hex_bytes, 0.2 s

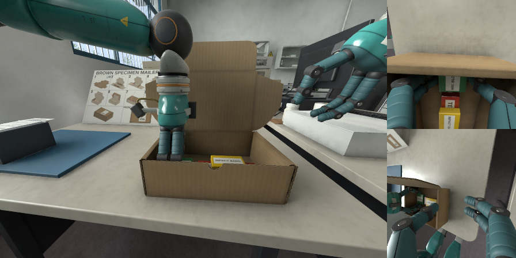R 248 38 272, -48 84 24, 88 48 5, 48, tips 0 -33 146, 12 33 147, -12 32 147. L -36 160 248, 0 100 -1, 7 1 100, 57, tips 0 40 145, 12 -34 147, -12 -34 147. Base. Head 7 18. Camera 182, 0 31 95, 100 0 0

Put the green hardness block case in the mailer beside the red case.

8008008008008008009DC8008008008008008008008008008008008008008008007A58008008008007E28008007E2800800800800800800
